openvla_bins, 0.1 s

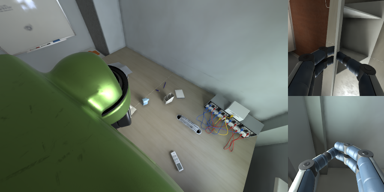R 669 264 243, 69 -66 30, -70 -52 50, 0, tips 0 -3 144, 12 6 146, -12 5 146. L -259 4 992, -31 81 50, 55 -27 79, 0, tips 0 8 144, 12 -6 146, -12 -6 146. Base. Head 50 55. Camera 1824, 0 -57 -82

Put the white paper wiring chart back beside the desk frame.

128 128 128 128 128 128 0 128 128 128 128 128 128 128 128 128 128 130 122 128 128 128 0 128 128 128 128 128 128 128 128 128 128 128 128 128 128
